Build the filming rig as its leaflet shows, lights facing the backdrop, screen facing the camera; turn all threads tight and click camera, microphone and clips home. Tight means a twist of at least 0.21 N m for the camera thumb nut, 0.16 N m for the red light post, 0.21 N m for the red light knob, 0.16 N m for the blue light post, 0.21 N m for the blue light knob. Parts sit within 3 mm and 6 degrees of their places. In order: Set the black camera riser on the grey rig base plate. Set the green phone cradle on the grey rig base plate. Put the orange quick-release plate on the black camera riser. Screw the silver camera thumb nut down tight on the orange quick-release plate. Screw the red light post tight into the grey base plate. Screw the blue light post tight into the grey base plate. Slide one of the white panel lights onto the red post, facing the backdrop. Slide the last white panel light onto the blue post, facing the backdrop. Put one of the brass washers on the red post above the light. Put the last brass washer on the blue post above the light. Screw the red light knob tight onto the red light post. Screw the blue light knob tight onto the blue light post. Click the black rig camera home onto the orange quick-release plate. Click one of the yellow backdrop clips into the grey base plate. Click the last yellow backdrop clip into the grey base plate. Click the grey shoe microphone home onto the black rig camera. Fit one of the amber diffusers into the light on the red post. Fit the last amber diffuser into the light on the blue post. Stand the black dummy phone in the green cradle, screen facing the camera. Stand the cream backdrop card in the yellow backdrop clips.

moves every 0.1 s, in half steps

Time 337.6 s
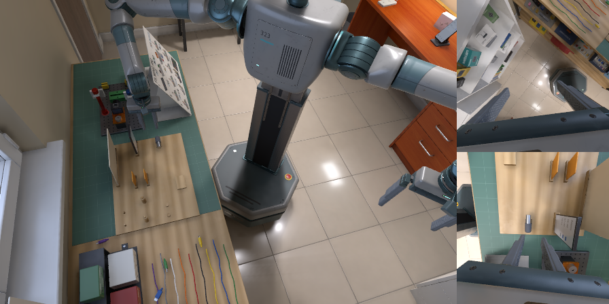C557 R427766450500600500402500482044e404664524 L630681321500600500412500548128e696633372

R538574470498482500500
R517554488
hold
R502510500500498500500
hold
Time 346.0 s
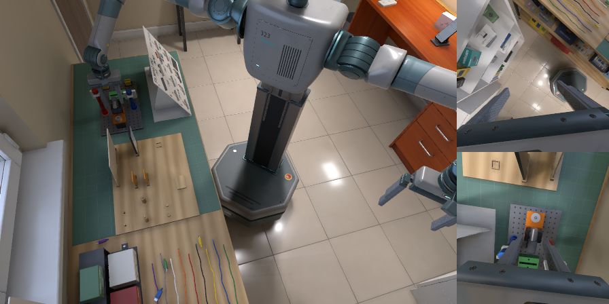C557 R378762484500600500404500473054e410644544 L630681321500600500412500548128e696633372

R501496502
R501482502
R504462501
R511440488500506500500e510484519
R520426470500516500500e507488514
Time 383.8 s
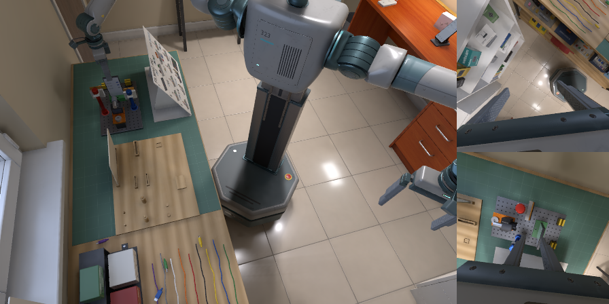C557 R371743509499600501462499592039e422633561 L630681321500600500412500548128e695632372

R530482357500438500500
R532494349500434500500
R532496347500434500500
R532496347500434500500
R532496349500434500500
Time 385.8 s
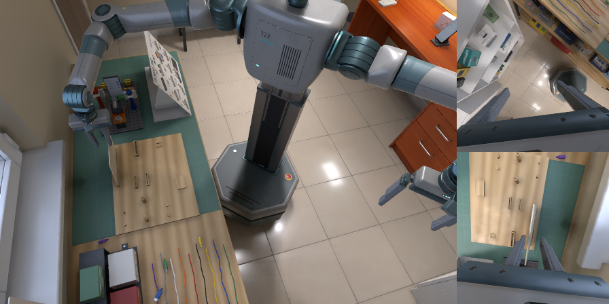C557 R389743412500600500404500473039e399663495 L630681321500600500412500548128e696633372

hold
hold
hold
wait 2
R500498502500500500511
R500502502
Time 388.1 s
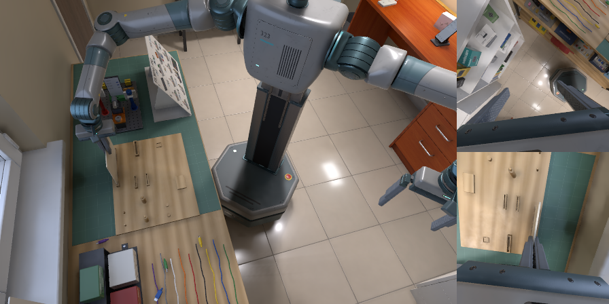C557 R388757412500600500404500473003e400668493 L630681321500600500412500548128e696633372

R500458502
R501422502
R501392506500502500500
R496370526500508500500e491446529
R490366551500518500500e492438550
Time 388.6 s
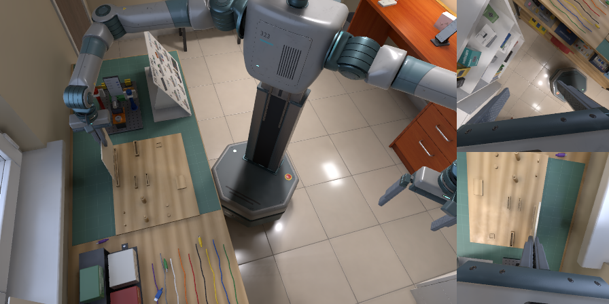C557 R388741413499600500403499475003e399662497 L630681321500600500412500548128e696633372

R482378584500530500500e498442580
R478398612500538498500
R473422633500546498500
R470438643500550498500
R469454649500552498500
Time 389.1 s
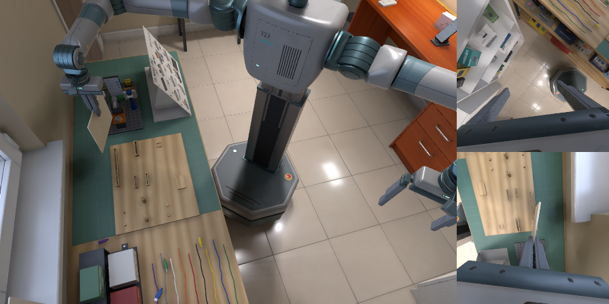C557 R384721432499600500400499499003e401651519 L630681321500600500412500548128e696633372

R468462651500552500500
R468470653502554500500
R469474655502554500500
R469478655502554500500
R467480657500554500500e559466605
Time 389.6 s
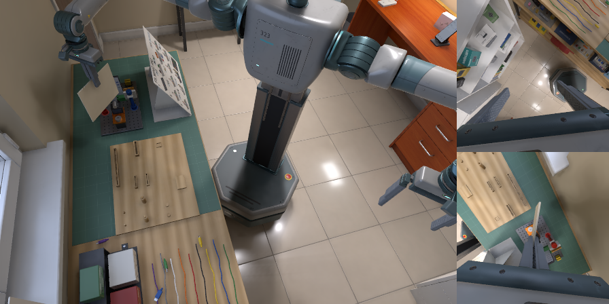C557 R377714468500600500409500541003e411642546 L630681321500600500412500548128e696633372

R467480655500556500500
R467480655500556500500
R469484655500554500500
R467486657502554500500
R469494657502554500500e559482563
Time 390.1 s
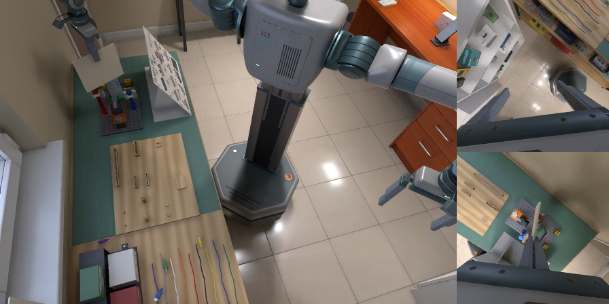C557 R370710501500600500433500574003e426635565 L630681321500600500412500548128e696632372

R469506655502554500500
R468524651500554500500
R470546643500550500500
R476580618502540500500e520506519
R484610587501530502500e506516508
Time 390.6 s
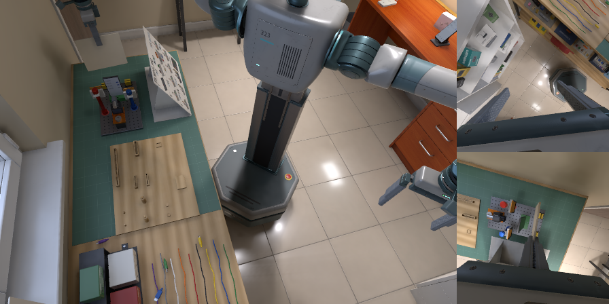C557 R364717532501600500465500594003e435633574 L630681321500600500412500548128e695632372

R490628549501518502500e487530493
R494628523
R499608506
R501580502
R504546501
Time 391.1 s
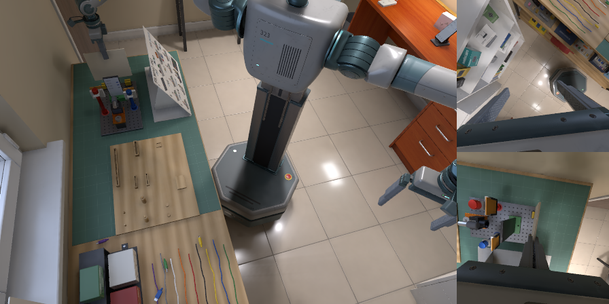C557 R362741538500600500473500596003e431638571 L630681321500600500412500548128e695632372

hold
hold
R502498500
hold
hold
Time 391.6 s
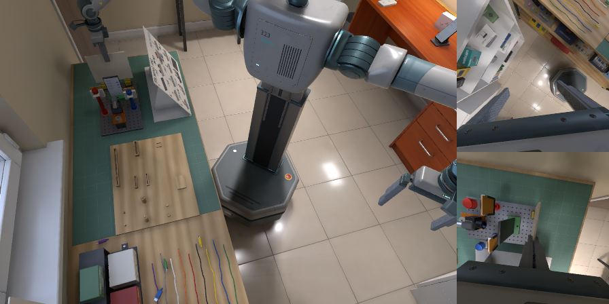C557 R363745539500600500473500596003e431639571 L630681321500600500412500548128e695632372

hold
hold
R502498499
hold
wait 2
R503506503
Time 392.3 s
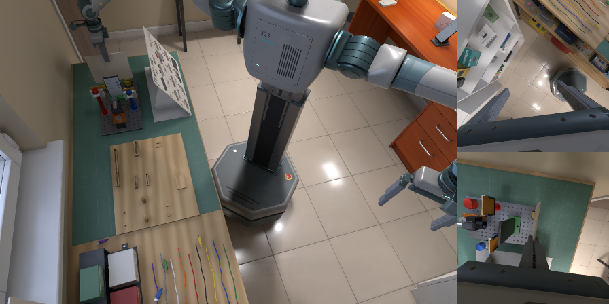C557 R363745538500600500473500596003e431639571 L630681321500600500412500548128e695632372

R503514503
R503520503
R503518503
R501518502
R502518500
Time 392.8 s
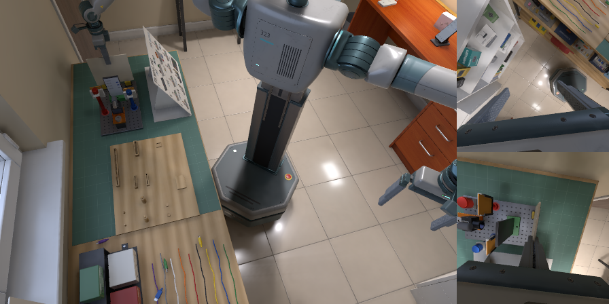C557 R363749538500600500473500596003e430639570 L630681321500600500412500548128e695632372

R503518497
R505516495504500501500
R503514495
R503512497e495506495
R502508499e500508500
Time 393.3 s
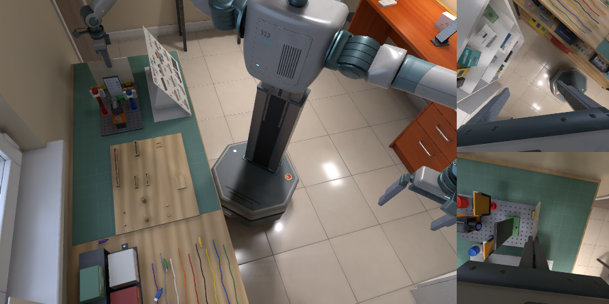C557 R363753538499600503473497596003e428640568 L630681321500600500412500548128e695632372

R502506500
hold
R502502500498500500500
hold
hold
R502500500498500500530
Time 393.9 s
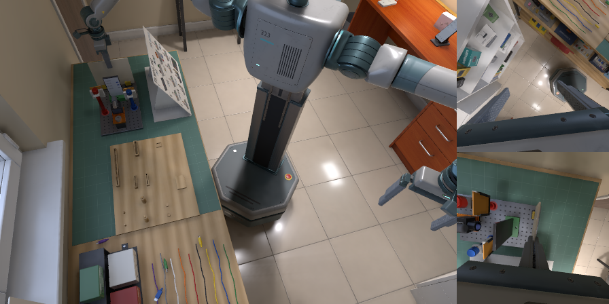C557 R363754538499600503473497596003e428641568 L630681321500600500412500548128e695632372

hold
hold
hold
hold
hold
R502494500
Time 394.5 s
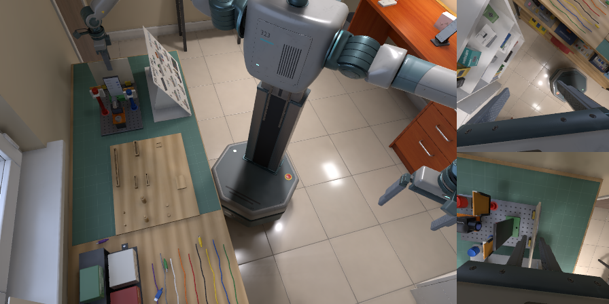C557 R363754537500600502473498596033e428641568 L630681321500600500412500548128e696632372

R502480500
R502462500
R501442502
R506426501
R525408508e544474539
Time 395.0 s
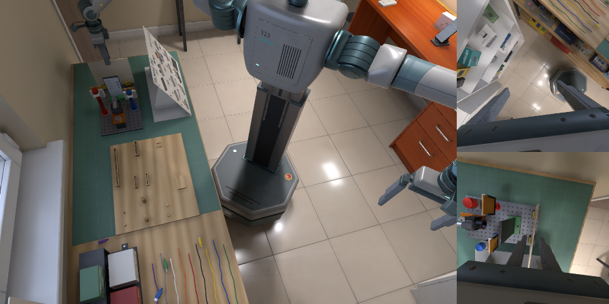C557 R363744538500600502473498596033e430638570 L630681321500600500412500548128e695632372

R550396516e560468551
R578394525e581464565
R601400532498500500500
R611412533
R608424532
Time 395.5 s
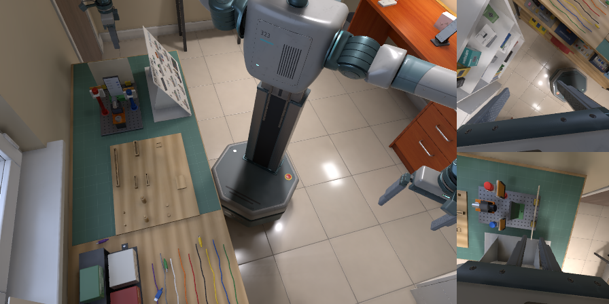C557 R381723543499600501473498596033e448630583 L630681321500600500412500548128e695632372

R589448525497500497500
R567472520
R540490512
hold
hold
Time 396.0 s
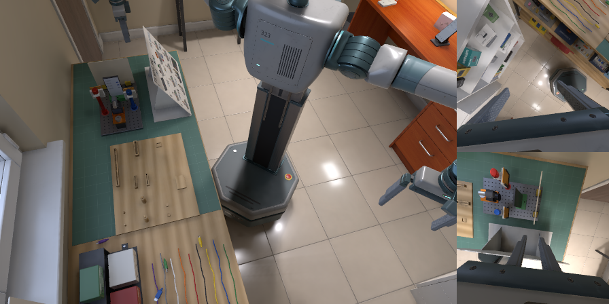C557 R392718545500600500473500596033e460625589 L630681321500600500412500548128e695632372

hold
hold
hold
R496494493500500500521
R486494482
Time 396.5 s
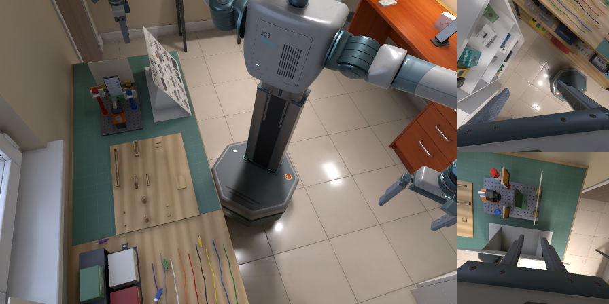C557 R392717545500600500473500596054e460625589 L630681321500600500412500548128e695632372

R470508462e459514482
R455528446e439522471
R443548429e416534455
R435562419e406536445
R432572414e402538436
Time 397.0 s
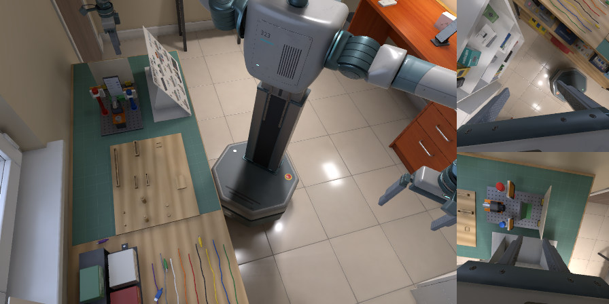C557 R382724533500600500473500596054e446630582 L630681321500600500412500548128e695632372

R432576414e404542430
R440578424
R453574439
R470566462
R484554480
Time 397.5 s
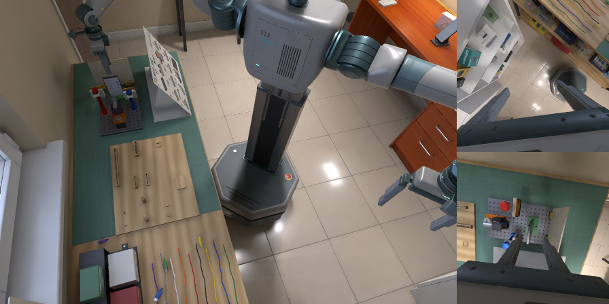C557 R369742518501600500473500596054e428637568 L630681321500600500412500548128e696632372

R494532492
R499514498500498502500
R502502500
hold
hold
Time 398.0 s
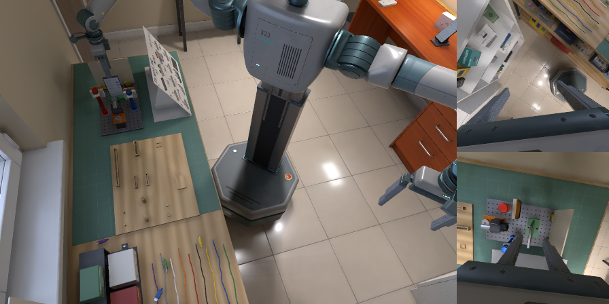C557 R369745517500600500472500596054e426638566 L630681321500600500412500548128e696632372

hold
R501514502
R501532502
R500552500
R500562500
R502560500e479520476
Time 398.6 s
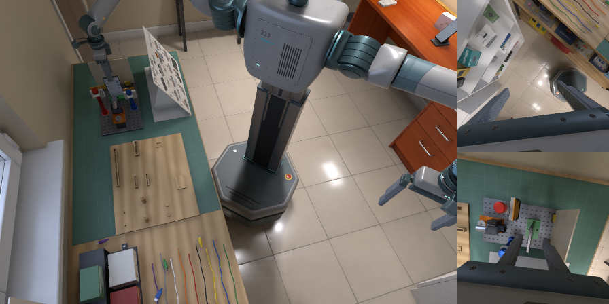C557 R369752517500600500472500596054e423639563 L630681321500600500412500548128e696632372

R501550502
R501530502
hold
hold
hold
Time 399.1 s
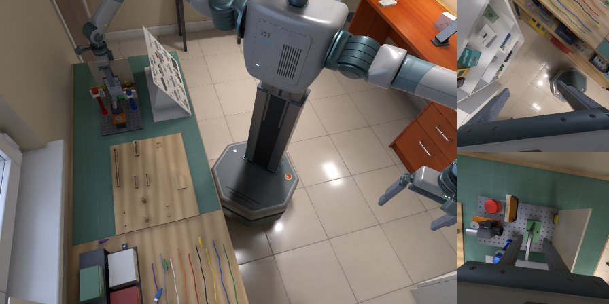C557 R369759517500600500472500596054e421642561 L630681321500600500412500548128e696632372

R502498500500502500460
R502498500500502500460
R501498502500500500460
R501498502500500500487
hold
hold
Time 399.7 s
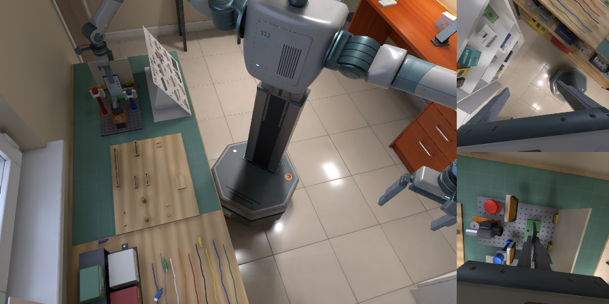C557 R369759517500600500473500596008e421642561 L630681321500600500412500548128e696632372

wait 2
R502496500
R502482500
R502464500
R501452502
R501450502
R501464502
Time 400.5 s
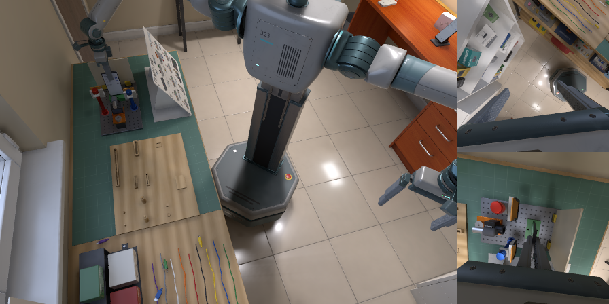C557 R369754517500600500473500596008e424640563 L630681321500600500412500548128e696632372

hold
hold
hold
R500504498504500499500
R499512496509500496500
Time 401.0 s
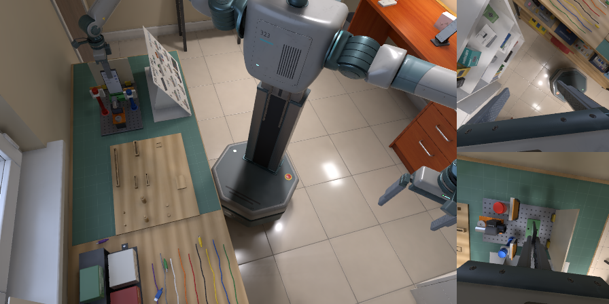C557 R369751517500600501473500596008e424639564 L630681321500600500412500548128e695632372

R498516491512500495500
R498516491512500493500
R500510492
R501504494
R503500495
